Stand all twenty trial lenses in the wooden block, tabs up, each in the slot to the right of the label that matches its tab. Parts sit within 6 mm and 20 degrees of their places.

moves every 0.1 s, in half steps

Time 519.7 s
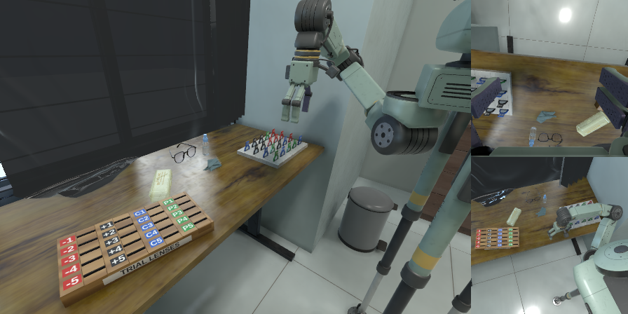C526 R547543405500600500446500416120e601510471

hold
B501502500
B502507500
B504514500
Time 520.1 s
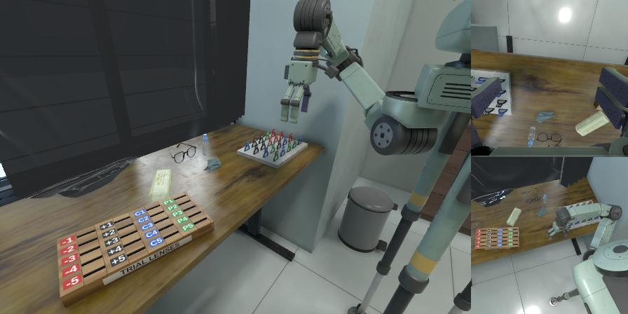C526 R546543404500600500446500416120e600510470

B506520500
B508526500
B510531500
B511535500
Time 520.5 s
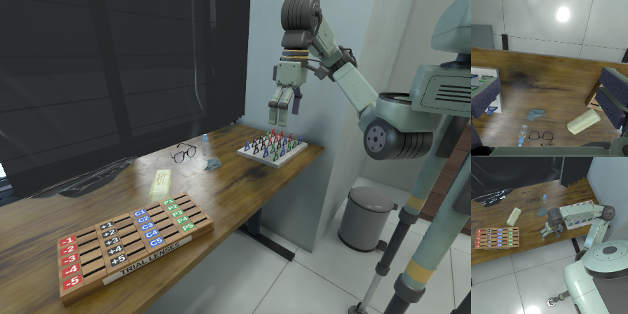C526 R535543396500600500446500416120e591511463

B511538500
B512540500
B512540500
B512539500
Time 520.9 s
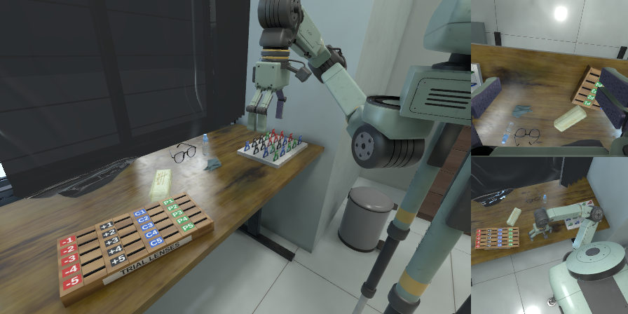C526 R523543385500600500446500416120e577510451

B511536500
B510534501
B509529501
B507524500
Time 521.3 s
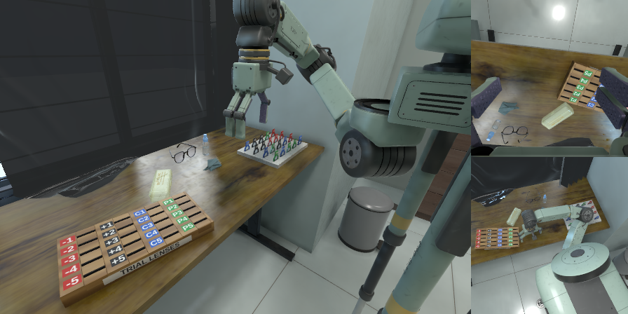C526 R510543374500600500446500416120e565510441

B505517500
B504511500
hold
hold
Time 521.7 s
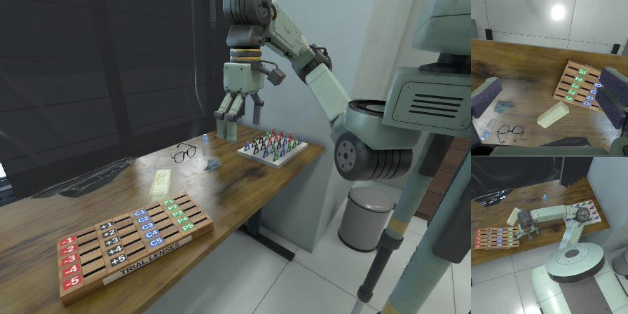C526 R506543371500600500446500416120e561510438

hold
hold
hold
hold
hold
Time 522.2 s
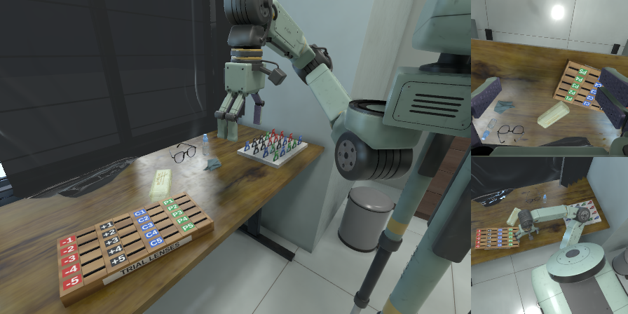C526 R507543372500600500446500416120e561510438

R507504521500494500460
R513510547500486500460e532534522
R521516575500478500460e569530520
R525520591500474500460e602518514
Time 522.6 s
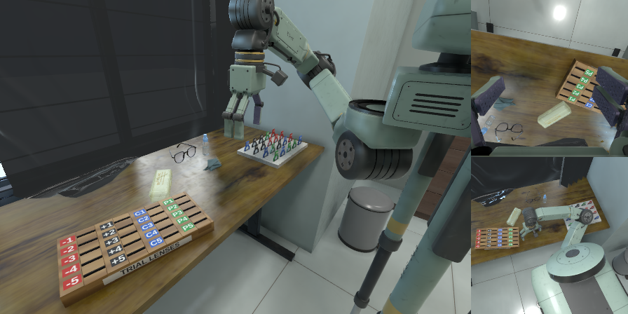C526 R509545381500600500454500411110e569516441

R529522598500472500460e615508503
R529522602500470500460e608508495
R528520601502470499460e591514493
R530522604502470499460e583520490
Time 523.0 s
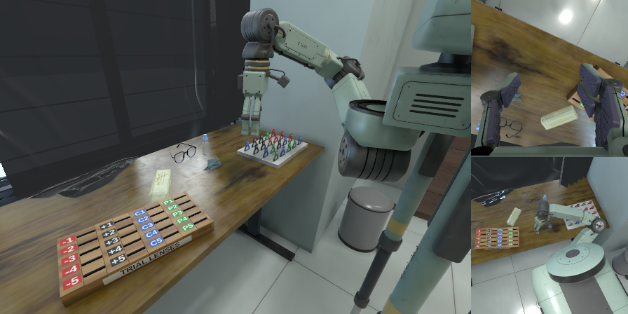C526 R516549403500600499475499403074e592519441

R529522602503470501460e577516487
R529522602503470501460e559526492
R528520601502472499462e547532495
R527520599502472499500e523560508
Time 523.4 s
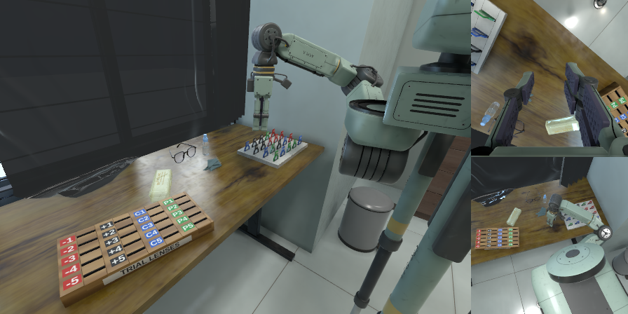C526 R522554426500600499497499400038e606525439

R518514569502480499500e492582523
R505508527e484554517
hold
R499498498
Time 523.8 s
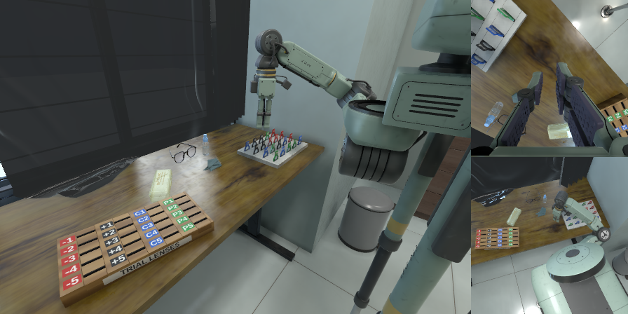C526 R525556435500600499506499400018e605536442

hold
hold
R501502506500508500500e512486493
R504504516500516500500e526466484
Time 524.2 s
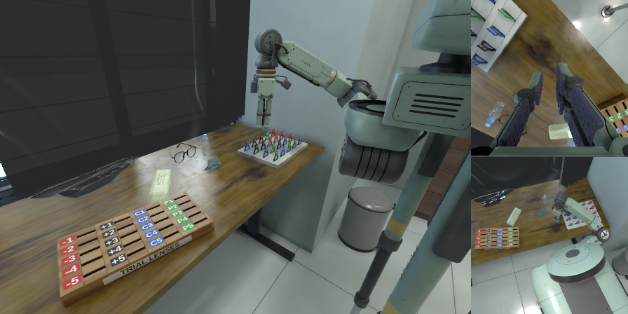C526 R525557435500600500504500400018e606535442

R506504524500526500500e534448475
R510506531500534500500e530452475
R512508539501538502500e525478482
R512508544501538502500e518496491
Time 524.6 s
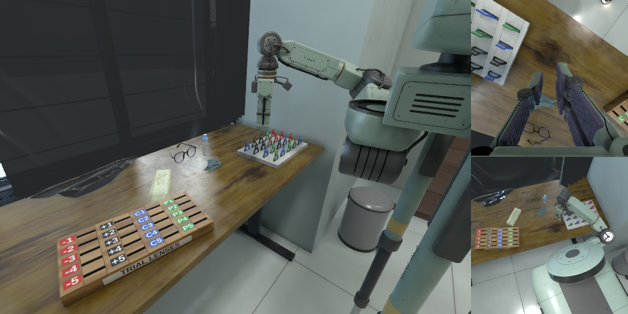C526 R527558442500600500480500402018e612527437

R512510548500538500500e512498493
R513510550500538500500e512496493
R515512551500538500500e517476484
R515510551500536500500e515466481
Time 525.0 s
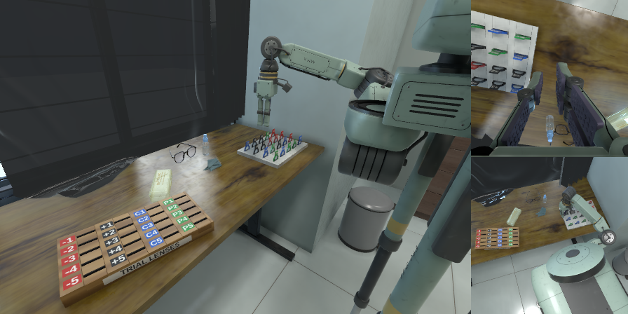C526 R530560453500600499452499412018e615524435

R514510549503536501500e508480489
R513510550503536501500e503494496
R514510552500538500500
R514510549500538500500
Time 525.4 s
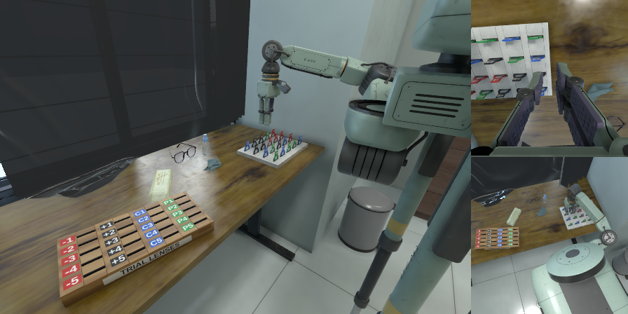C526 R533563465500600499430499429018e616522434

R514510549502536499500
R513512550502536499500
R513512550500536500500
R514512552500538500500
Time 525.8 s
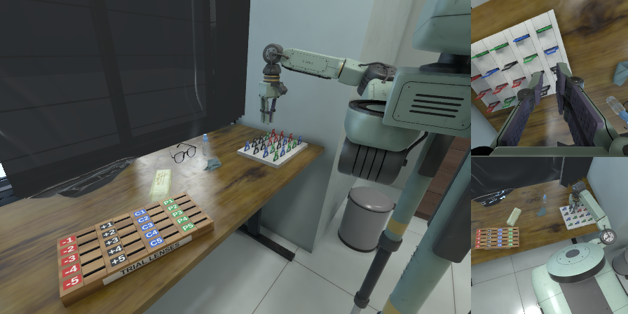C526 R536565475500600499413500451018e614522434

R514512549503538501500
R514514549503538501500
R514516549500538500500
R512518548500536500500
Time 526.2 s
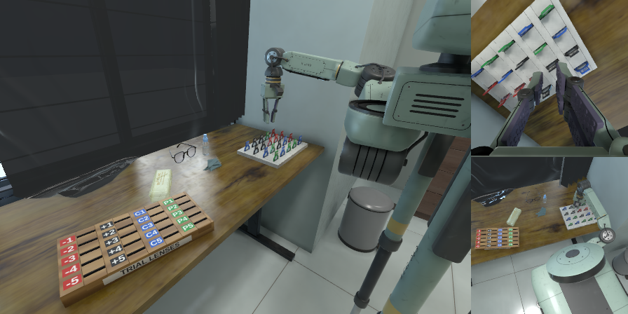C526 R539568487500600500402500479018e612523436

R512520548502536499500
R513522545502536499500
R513526543500538500500
R512530539501538502500
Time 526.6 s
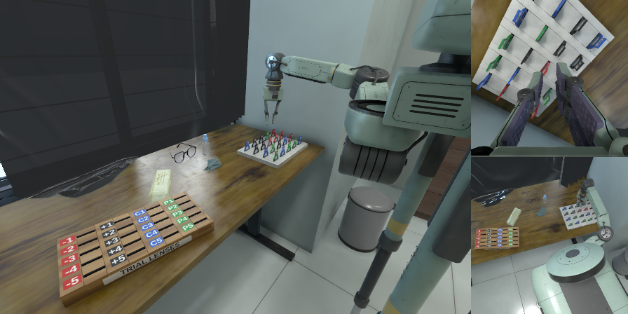C526 R542573497500600499400500507018e609525438

R509532534502538499500
R507532526502538499500
R504532516500538500500
R503530510500536500500
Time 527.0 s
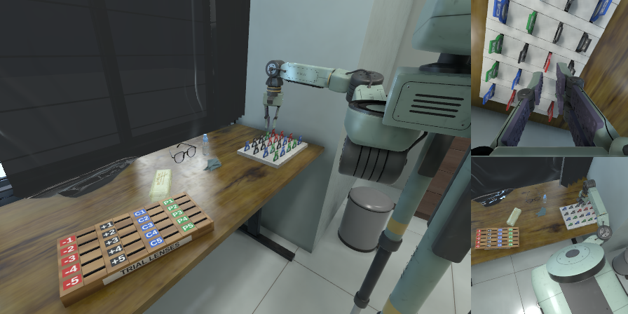C526 R544580502500600500407500536018e608528439

R500526504502536499500
R500520500503536501500
R502514499501530502500
R500510500500520500500
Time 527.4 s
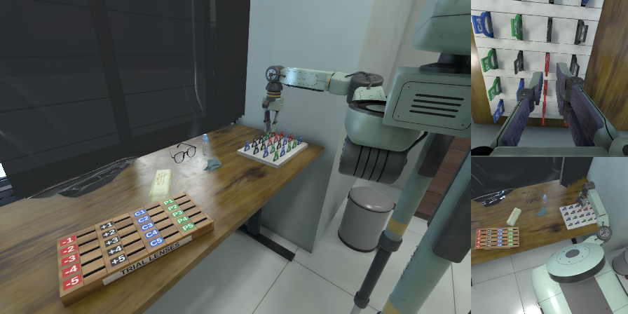C526 R544585503500600500419499559018e608529439

R500506500500510500500
hold
hold
hold
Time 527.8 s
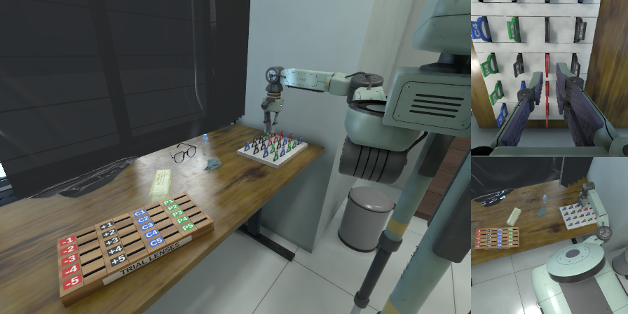C526 R544586503500600500422499562018e609529439

R502516499499500498500
R506530499
R504534500
R502532499
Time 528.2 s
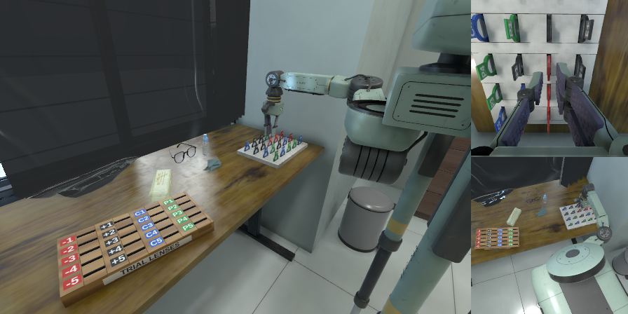C526 R545591503500600500422500562018e609531440

R499528498
R500520500500500500482
R500514500
R500508500
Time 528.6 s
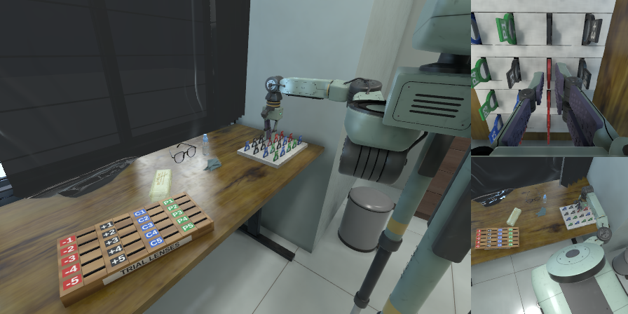C526 R544596503500600500422500562012e610534440

hold
hold
hold
hold
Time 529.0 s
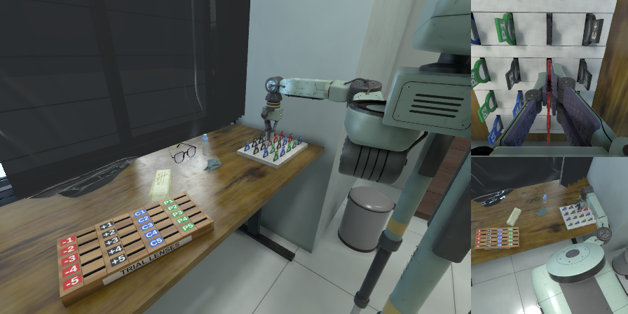C526 R545596503500600500422500562003e610534440

hold
R500478500
R499452498
R490426489
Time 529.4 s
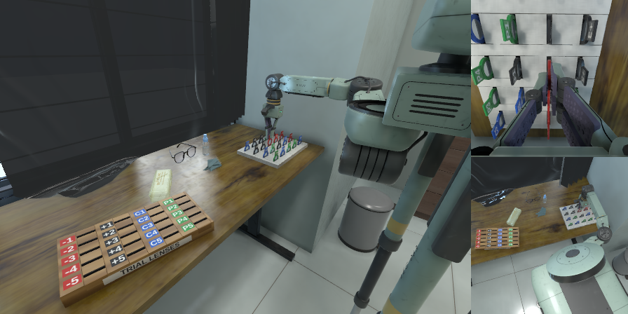C526 R544591503500600500422500562003e609532440

R477416474
R459434452
R441456431
R431478421e486472496
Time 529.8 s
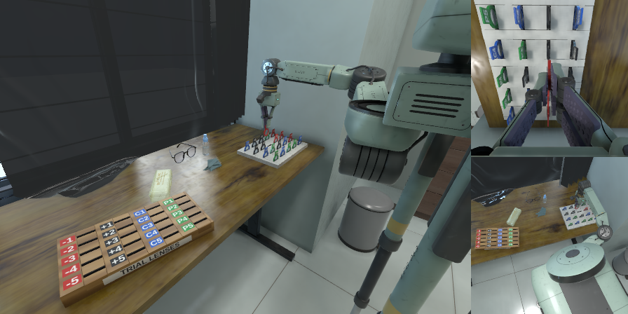C526 R536577493500600501422500562003e608523438

R430492419498502501500e483476498
R431498421498504501500
R431500421
R428500418498504501500
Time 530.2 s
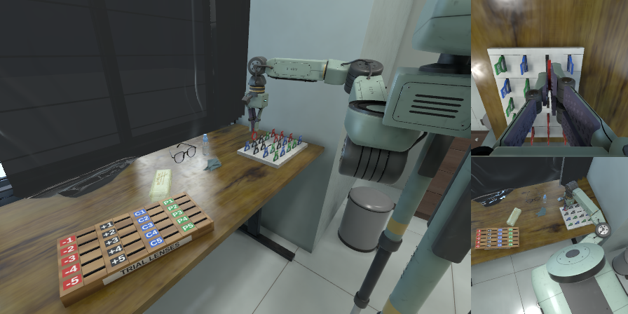C526 R520576475500600500423500564003e603519438

R429502420e465506514
R431500421500504500500e458518520
R428500418500506500500
R430500419498506501500
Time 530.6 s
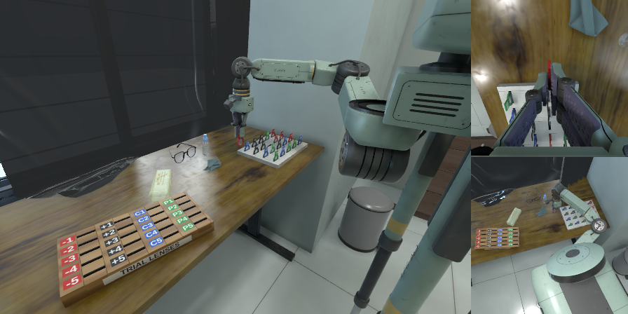C526 R505576457501600501425500567003e593520441

R430500419498506501500
R430500419500506500500
R430500422501506502500e432510509
R428500418499506503500e426522510
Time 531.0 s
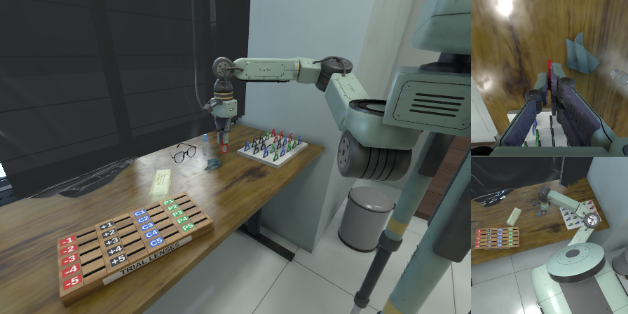C526 R489576439500600501429500570003e579519443

R429502420498506501500e422510502
R430500419500506500500e419494493
R430500419500506500500
R430500419500506500500
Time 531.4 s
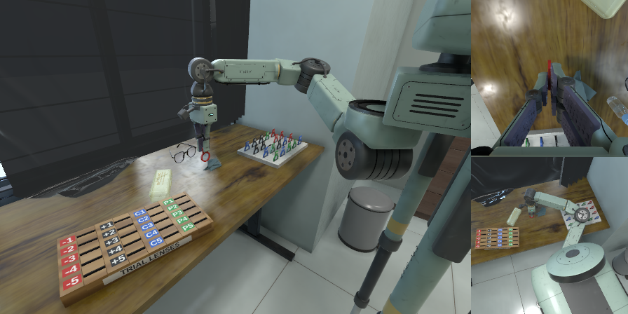C526 R474576421501600500432500573003e561519441

R429500420499506503500
R430500419499506503500
R430500419501506502500
R428500418
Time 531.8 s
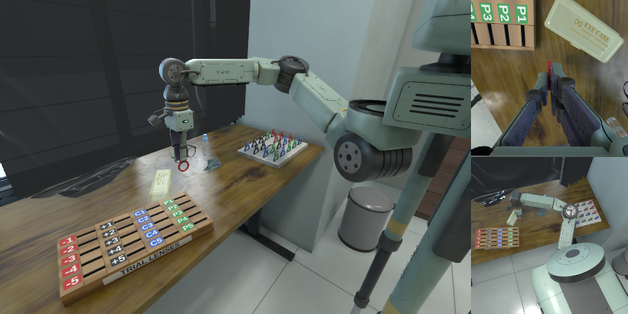C526 R458576403500600500436500576003e542517435

R428500418500504500500
R431500421498504501500
R431500421499502503500
R429500417499502503500
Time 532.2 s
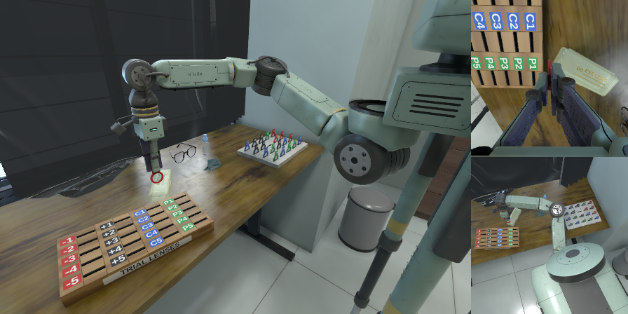C526 R442576385501600500437500578003e523518424

R429500420
R429500420
R431500421501500502500
R431502421
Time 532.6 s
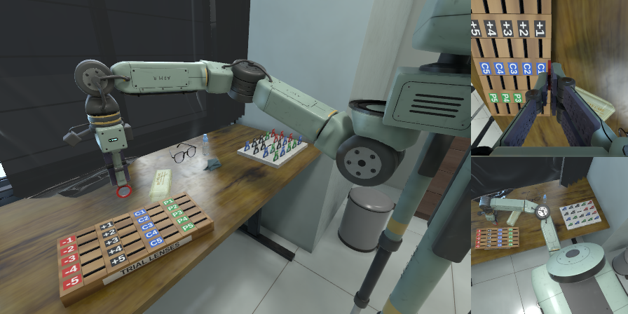C526 R427576367501600500438500578003e507520408

R432502423
R439506431
R451508445
R465512464
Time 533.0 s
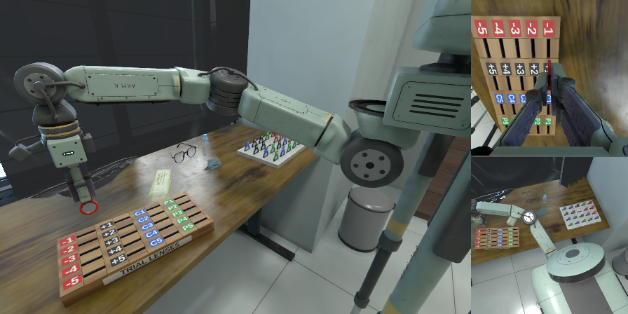C526 R414577352501600500438500578003e495524390

R478514480
R489510492
hold
R500500500
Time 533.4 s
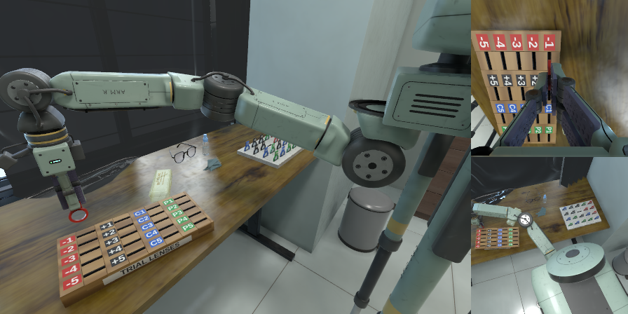C526 R411579349500600500438500578003e493526386

hold
R500502500
R501518502
R501536502
R501544502
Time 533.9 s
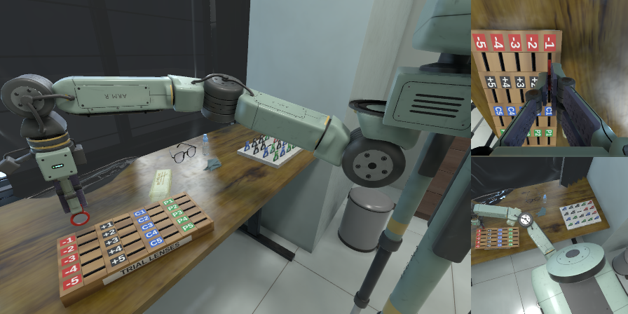C526 R411582349500600500438500578003e493528387

R501542502
R500536500
R500528500
R502522499
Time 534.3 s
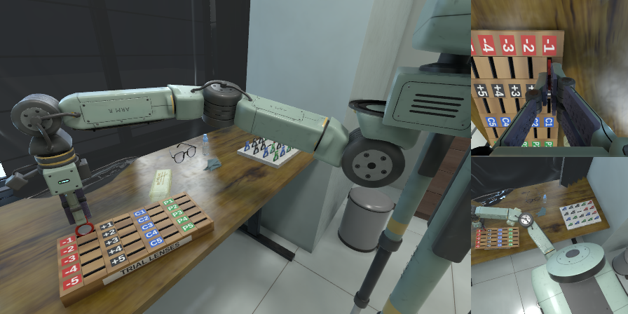C526 R411591349500600500438500578003e493531388

R500516500
R500508500
hold
R500500500
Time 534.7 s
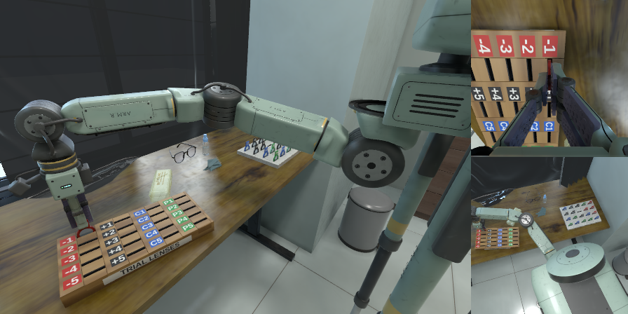C526 R411593349500600500438500578003e493532389

hold
R500500500500500500512
hold
hold
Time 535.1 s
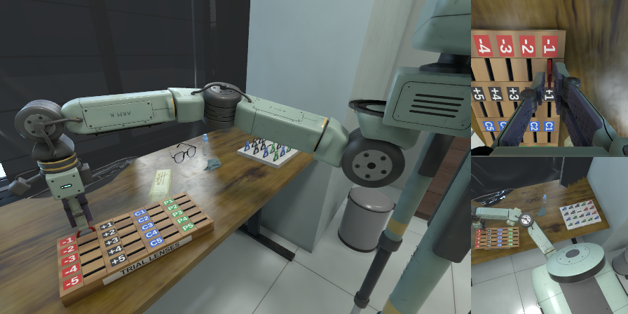C526 R411593349500600500438500578017e493532389

hold
R500496500
R505478506
R514462518
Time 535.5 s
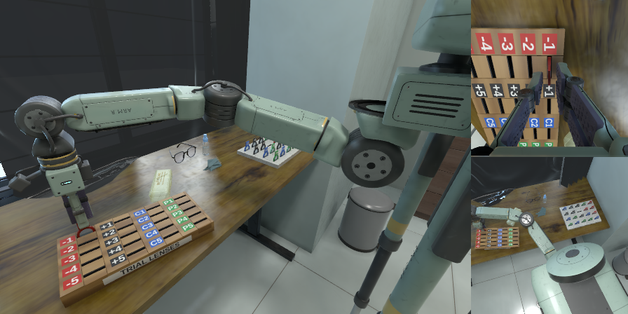C526 R412590350500600500438500578018e493531389

R535460545
R556470572
R566484587
R568494591
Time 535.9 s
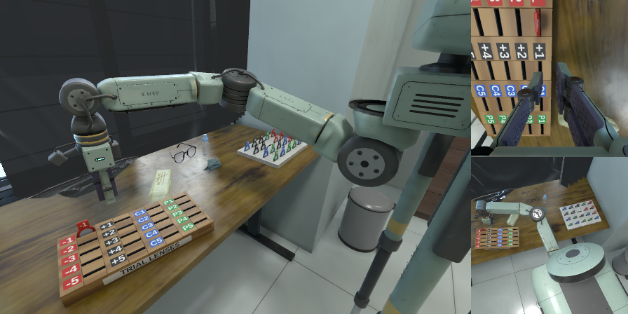C526 R424585366499600500438499578018e503525405

R569500588
R570502590499498498500
R570500590
R571500592499498498500
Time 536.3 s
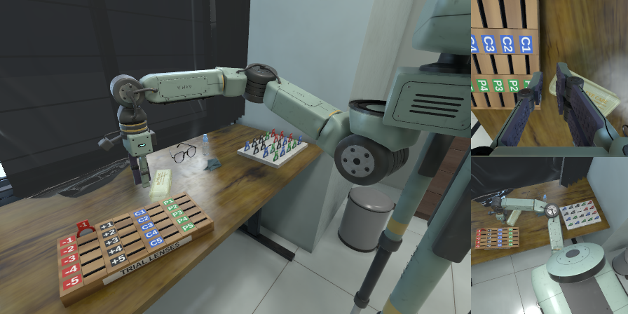C526 R437585383499600500437499578018e519523423

R570500590501496497500
R568502591501496497500
R568502591499496498500
R569500588499494498500
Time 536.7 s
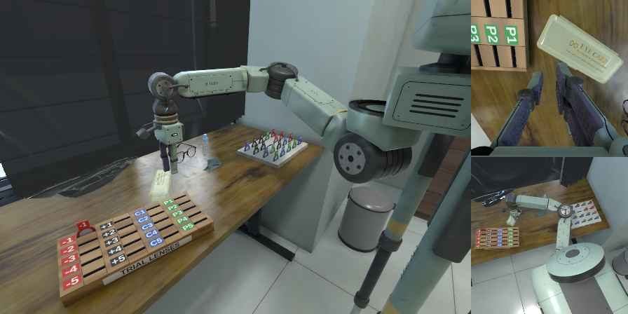C526 R454585405499600500435500576018e537522435

R569500588499494498500
R567500589499496498500
R567500589502494499500
R568500586502494499500
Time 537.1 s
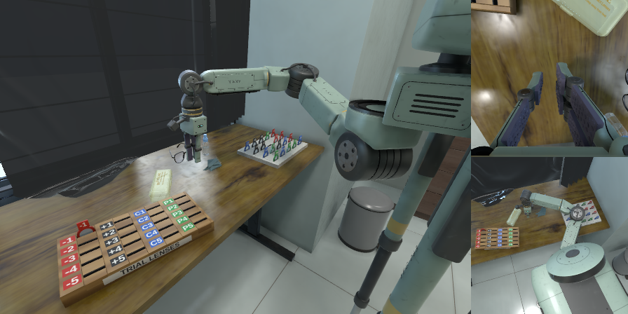C526 R469585424499600500431499573018e556523442

R570500590499494498500
R567500589499494498500
R567500589502494499500
R567500589502494499500
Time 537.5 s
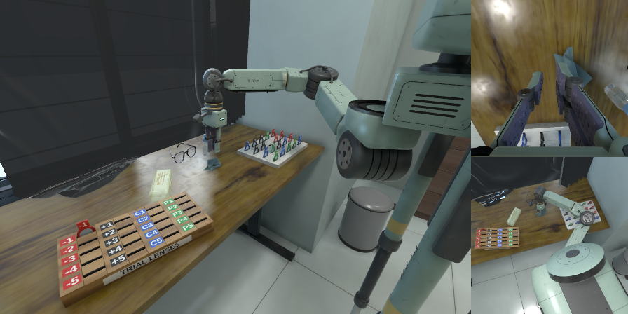C526 R484585444500600500428500569018e573525445

R566500587500496500500
R569500588500496500500
R570500590502494499500
R567500589502494499500
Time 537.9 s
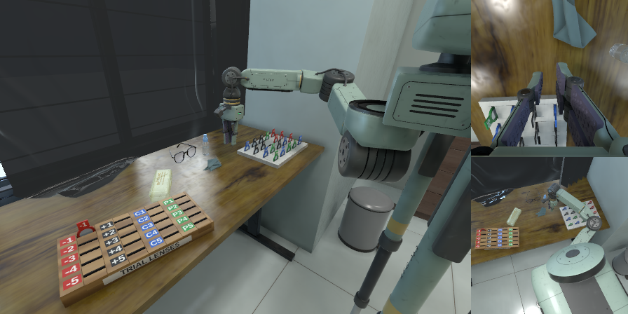C526 R499585463500600500425500566018e586527445

R565502585500496500500
R569502588500496500500
R566500587
R567498589502498499500
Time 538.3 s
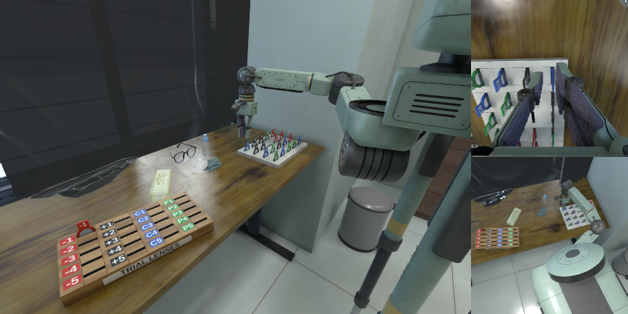C526 R514585483499600500424500564018e595529444

R567500589502496499500
R566500587
R569500588
R569500588
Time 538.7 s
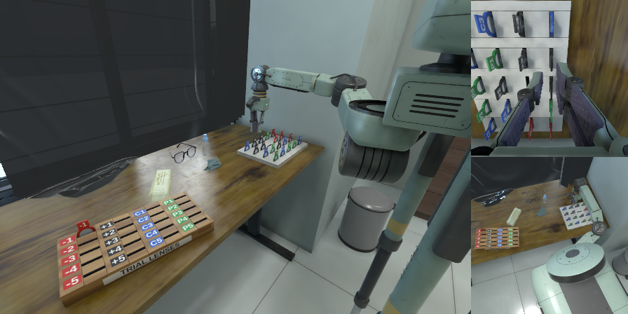C526 R529585503499600499422500563018e598531444

R566500587
R564500586
R567502589
R564506586
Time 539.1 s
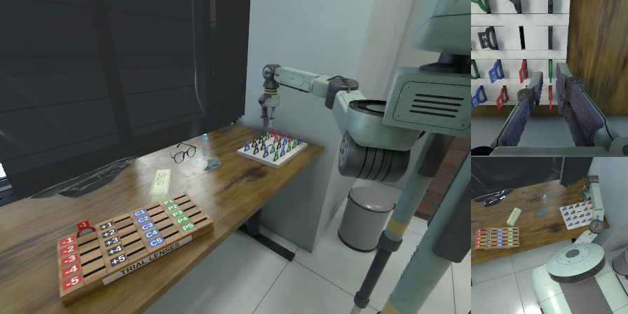C526 R544585522499600499423500563018e593534445

R556512577
R543516561
R529518541
R515520524
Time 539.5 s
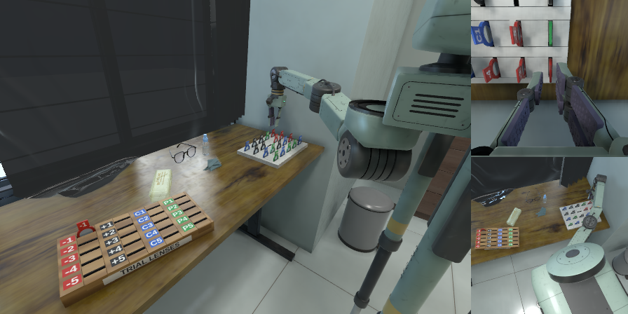C526 R553589533499600499423500563018e580537447

R504514512
hold
hold
hold
